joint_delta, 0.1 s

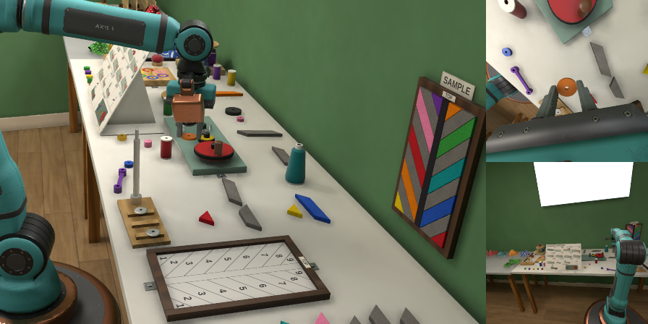R joints 31 -18 116 0 83 100, 408 -213 150, 0 -1 -100, 76 -65 0, 36. Base. Camera -342 -1340 690, 58 71 -41, 79 -60 8

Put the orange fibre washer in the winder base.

R392527490505483663490 B500500500
